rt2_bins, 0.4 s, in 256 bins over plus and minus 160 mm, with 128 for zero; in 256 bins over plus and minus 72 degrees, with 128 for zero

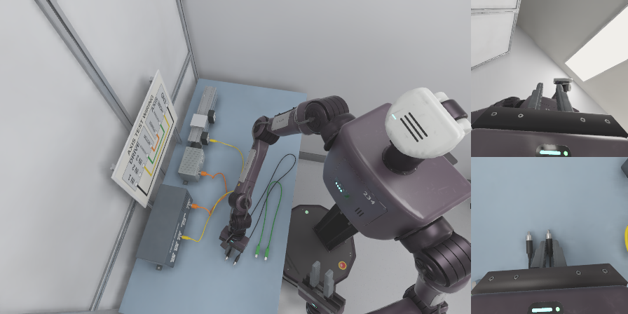R 493 -108 867, 43 26 -86, 52 -86 0, 12. L 325 119 1396, -21 -52 83, -31 84 45, 24. Base. Camera 510 94 2149, -18 -41 -90, -88 47 -4

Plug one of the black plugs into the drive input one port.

0 128 128 148 128 128 128 254 128 128 128 128 128 128 198 128 128 128
